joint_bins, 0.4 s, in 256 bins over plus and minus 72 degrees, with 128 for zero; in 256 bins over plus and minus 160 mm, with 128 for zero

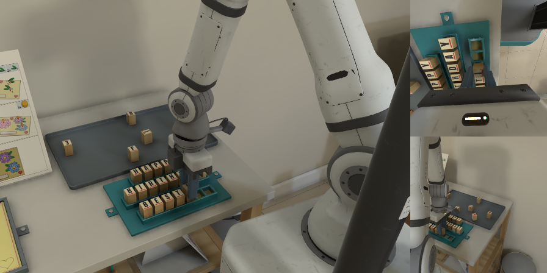R joints -32 26 139 0 16 117, 351 181 47, -1 0 -100, -100 -8 1, 23. Torso joints 482. Base. Camera -284 480 670, 73 -38 -57, -43 -90 5

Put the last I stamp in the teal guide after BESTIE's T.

128 130 128 128 126 128 78 128 128 128 128
